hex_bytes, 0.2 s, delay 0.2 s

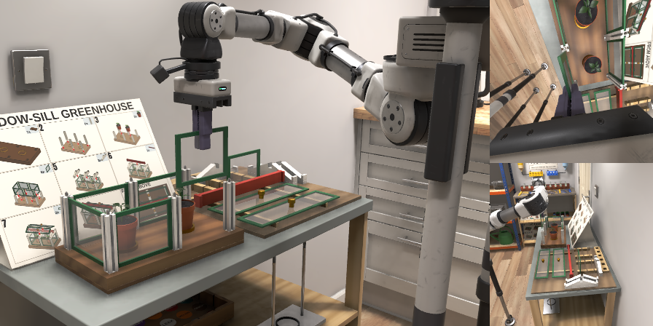R -78 220 1021, 0 100 0, -71 0 70, 3. Base. Camera 446, 0 25 97, 100 -1 0

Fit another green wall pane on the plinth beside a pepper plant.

802802866800800800FF7800800800
